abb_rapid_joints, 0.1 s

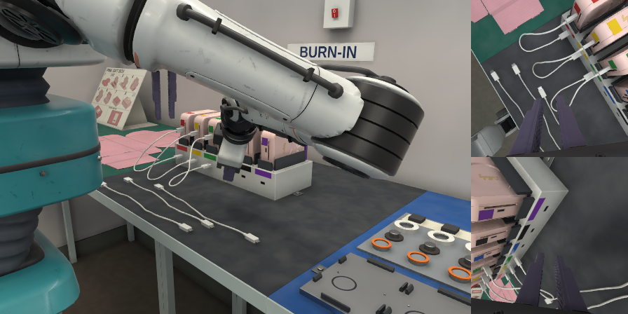R joints 55 42 -78 116 -133 48 -47, 471 -9 81, 40 57 -72, -67 -35 -66, 19. L joints 113 37 -109 112 -82 86 -43, 427 183 199, 7 16 -98, 91 -40 0, 22. Torso joints 387. Base. Camera -84 -599 349, 67 69 -28, 72 -70 0
T_ROB_R: MoveAbsJ [55.4,42.0,-78.4,115.6,-133.3,47.6,-47.5], vmax, fine, tool0;
T_ROB_R: g_MoveTo 18.9;
T_ROB_L: MoveAbsJ [113.0,36.9,-109.4,111.9,-81.8,86.3,-42.6], vmax, fine, tool0;
T_ROB_L: g_MoveTo 21.9;
Set_torso [387.2];
Set_base [0.0,0.0,0.0];

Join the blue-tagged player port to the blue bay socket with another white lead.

T_ROB_R: MoveAbsJ [57.7,40.9,-78.2,117.4,-131.4,58.7,-41.5], vmax, fine, tool0;
T_ROB_L: MoveAbsJ [112.5,36.5,-109.7,112.5,-80.6,86.4,-32.3], vmax, fine, tool0;
Set_base [0.2,0.0,0.0];
